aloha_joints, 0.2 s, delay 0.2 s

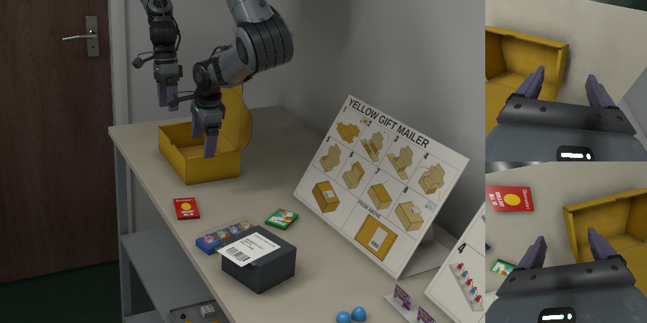R joints 12 47 -88 115 -23 -54 110, 108 -111 131, 0 21 -98, -1 98 21, 80. L joints 6 57 -82 117 -19 -47 103, 107 175 132, 0 -21 -98, -1 98 -21, 80. Torso joints 745. Base. Camera -460 -1617 863, 37 82 -44, 92 -40 4
[0.103, 0.994, -1.439, 2.042, -0.330, -0.818, 1.800, 0.85, 0.209, 0.815, -1.542, 2.001, -0.401, -0.939, 1.917, 0.85, 0.745, 0.000, 0.000, 0.000]

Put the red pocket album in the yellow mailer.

[0.105, 0.989, -1.437, 2.040, -0.334, -0.819, 1.802, 0.85, 0.212, 0.817, -1.540, 2.001, -0.404, -0.937, 1.918, 0.85, 0.745, -0.055, 0.025, 0.007]
